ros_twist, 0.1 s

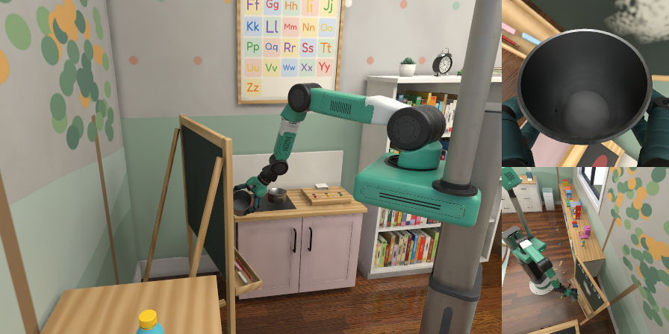R 709 -53 738, 59 25 -77, 79 2 61, 77, tips 18 -47 146, 18 46 147, -18 47 147, -18 -47 147. Camera -89 984 1321, 56 -77 -30, -81 -58 0

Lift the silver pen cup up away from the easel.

twist: {linear: {x: -0.011, y: -0.030, z: 0.031}, angular: {x: 0.67, y: 0.47, z: -0.30}}
gripper: {position: 0.062}
thumb: {thumb_x: 0.000, thumb_y: 0.000, thumb_z: 0.000}
index: {index_x: 0.000, index_y: 0.000, index_z: 0.000}
middle: {middle_x: 0.000, middle_y: 0.000, middle_z: 0.000}
ring: {ring_x: 0.000, ring_y: 0.000, ring_z: 0.000}
